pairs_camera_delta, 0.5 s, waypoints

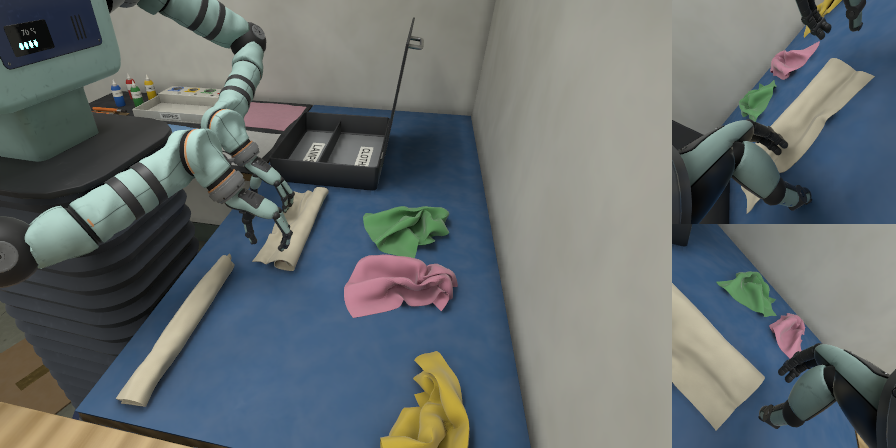R -127 31 735, 3 82 57, 97 10 -20, 44, tips 13 11 105, 18 68 106, 3 68 105. L -151 -44 916, 0 82 58, -97 -15 21, 57, tips 12 -5 104, 18 -74 105, 3 -75 106. Base. Camera 527, 0 -81 -58

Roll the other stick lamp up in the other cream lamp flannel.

R: position x=+15 y=-10 z=+23 rotation rx=+0.0 ry=-0.1 rz=-0.1 grip=+3 thumb thumb_x=+0 thumb_y=-2 thumb_z=+0 index index_x=+0 index_y=+2 index_z=+0 middle middle_x=+0 middle_y=+1 middle_z=+0 | L: position x=+39 y=-23 z=+0 rotation rx=+0.0 ry=-0.1 rz=-0.7 grip=-5 thumb thumb_x=+0 thumb_y=-1 thumb_z=+0 index index_x=+0 index_y=+3 index_z=+0 middle middle_x=+0 middle_y=+2 middle_z=+0 | base forward=+0 left=+0 turn_left=+0.0
